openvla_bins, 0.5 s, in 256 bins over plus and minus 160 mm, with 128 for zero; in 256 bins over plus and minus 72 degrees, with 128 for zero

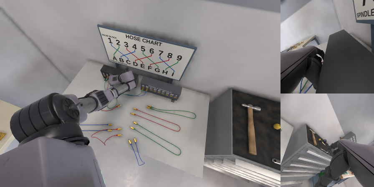R 364 477 427, 50 33 80, 67 -73 -12, 71, tips 15 -12 123, 26 104 124, 5 44 76, -11 39 69, -27 38 62. L -231 -102 1020, -22 26 94, 97 11 20, 6, tips 15 -31 109, 22 -62 109, 5 -43 74, -11 -40 66, -27 -38 59. Base. Head 62 62. Camera 896, 0 -47 -88

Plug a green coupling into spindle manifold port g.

128 128 128 128 128 128 154 128 135 129 127 117 129 128 128 128 128 128 128 128 128 127 129 129 104 128 128 129 23 129 130 128 129 126 128 128 128 128 128 128 128 128 128 128 128 128 128 128 128
